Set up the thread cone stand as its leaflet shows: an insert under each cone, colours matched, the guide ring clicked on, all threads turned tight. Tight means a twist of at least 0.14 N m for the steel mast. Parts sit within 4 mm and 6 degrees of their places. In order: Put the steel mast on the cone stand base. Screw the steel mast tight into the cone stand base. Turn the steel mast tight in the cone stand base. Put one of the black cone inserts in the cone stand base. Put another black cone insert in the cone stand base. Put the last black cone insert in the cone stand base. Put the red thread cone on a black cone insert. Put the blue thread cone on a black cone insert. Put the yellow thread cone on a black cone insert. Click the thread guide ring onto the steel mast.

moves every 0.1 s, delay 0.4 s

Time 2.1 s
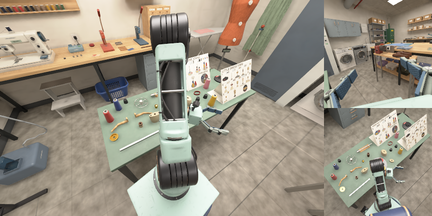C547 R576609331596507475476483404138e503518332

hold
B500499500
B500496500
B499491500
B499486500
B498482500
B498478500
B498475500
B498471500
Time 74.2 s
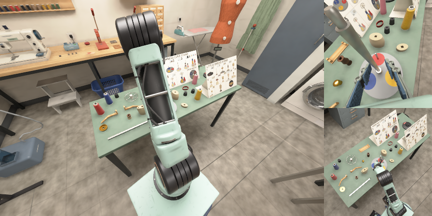C547 R506648411527576559591499459050e487518328

R500509500501494500500
R499504500
R500501500500499501500
hold
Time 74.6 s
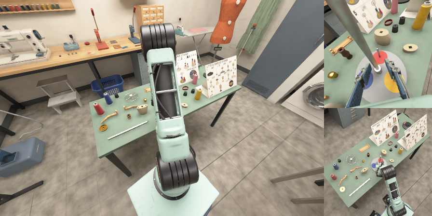C547 R506658412518570569597499476050e497524338

hold
hold
R498501500
R497502499500500499460
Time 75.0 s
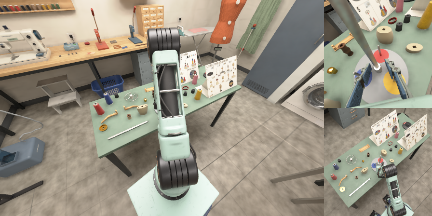C547 R506660412513570571598500481050e500526340

R498501499500500499460
R499500499500500500460
R500500500500500500464
R500500500500500500500
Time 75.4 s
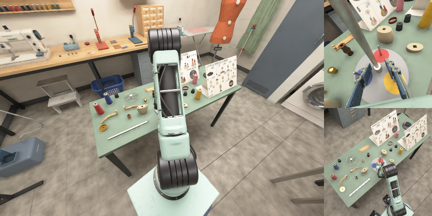C547 R505660411513570571598500482050e500526341

hold
R500500500500501500500
R500500500500505500500
R501500500500511500500
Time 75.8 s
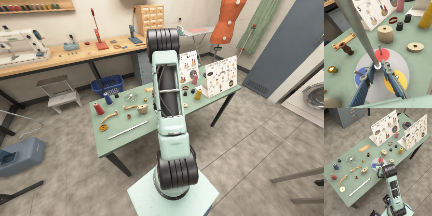C547 R505661411514569571598500482025e499527341

R501500501500516500500
R501500501500518500500
R501500501501518500500
R501500500501518500500
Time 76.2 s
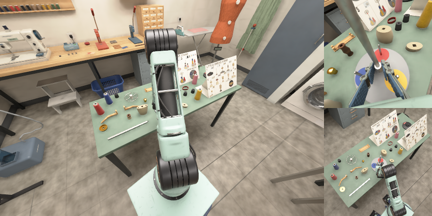C547 R505661411517569570597500477025e497527341

R502500501501519500500
R502500501501519500500
R502500501501517500500
R502500500502514500500
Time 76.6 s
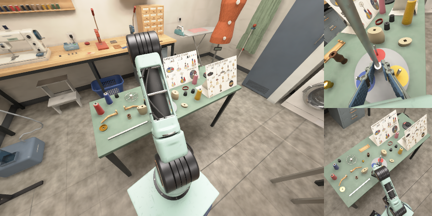C547 R504661411535570563588499452025e485528339

R501500499501510500500
R501500499500507500500
hold
hold
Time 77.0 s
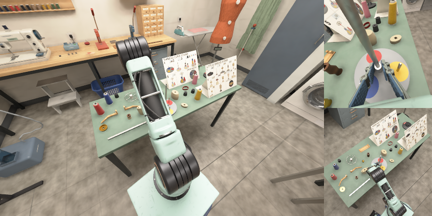C547 R504661412550570552572499431025e477532338

hold
R500500498500500500517
hold
hold
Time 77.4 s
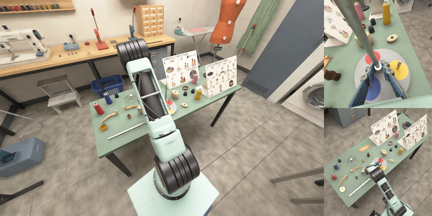C547 R504661412554569548567500425025e477534340

hold
hold
hold
R500500500500499500500
R500500500500497500500
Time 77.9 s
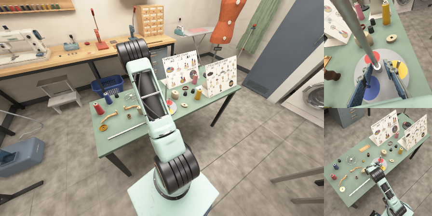C547 R504661411554569548566500425042e477534340

R500500500500493500500
R500500500500489500500
R501499500500486500500
R501500500500484500500
R501500500500482500500
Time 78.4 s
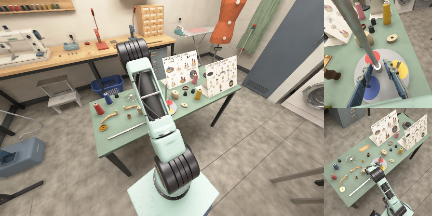C547 R504661412553569549568500427042e477533339

R501500499500482500500
R500500499500482501500
R499501500500481501500
R500501500500482500500
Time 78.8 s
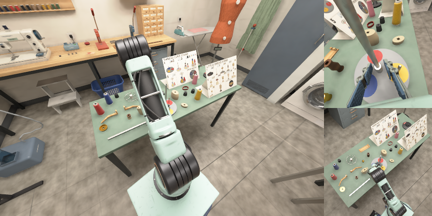C547 R505660412542569559581499442042e478531338

R499500500500485500500
R499500500500489501500
hold
hold
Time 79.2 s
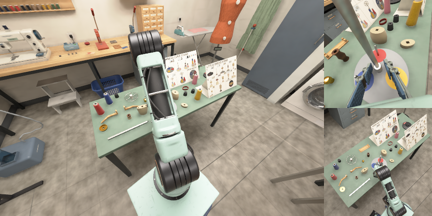C547 R505661411522569568595499469042e491527340

hold
hold
R500499500
R499498501500500500460
